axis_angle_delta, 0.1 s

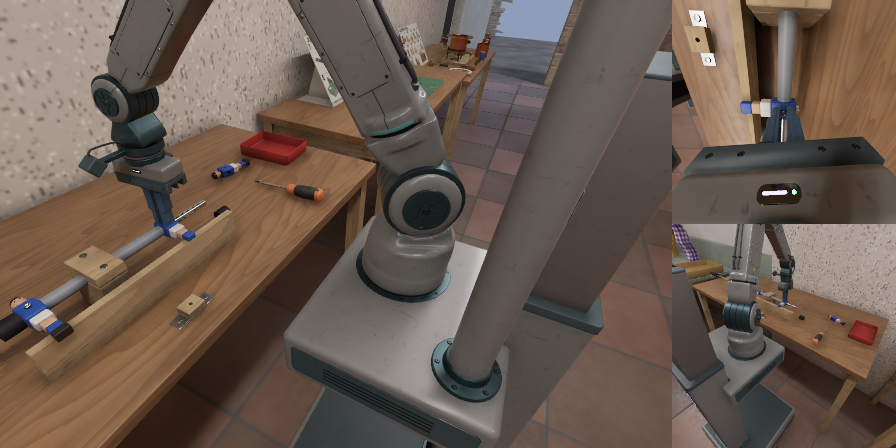R 497 125 95, 1 0 -100, 99 12 1, 8. Base. Camera -30 470 490, 35 -73 -59, -89 -45 3

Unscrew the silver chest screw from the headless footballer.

position: 0.0 0.0 0.0; rotation: 0.00 0.00 1.00 29.9; gripper: 0.6
base: 0.0 0.0 0.0
